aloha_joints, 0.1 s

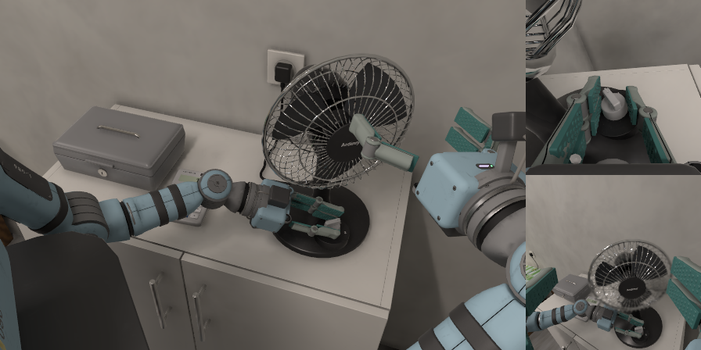R joints 58 6 75 85 -86 145, 538 -23 427, 18 98 -7, 96 -19 -20, 120. L joints 19 7 69 65 -36 -79, 589 151 61, 82 -47 -32, -55 -81 -22, 30. Torso joints 368. Camera 200 -339 743, 33 66 -68, 90 -44 1
[0.336, 0.116, 1.204, 1.142, -0.625, -1.375, 0.25, 1.004, 0.098, 1.309, 1.489, -1.508, 2.530, 1.00, 0.368]

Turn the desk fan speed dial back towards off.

[0.284, 0.050, 1.283, 0.901, -0.507, -1.159, 0.22, 1.007, 0.095, 1.300, 1.486, -1.508, 2.525, 1.00, 0.368]
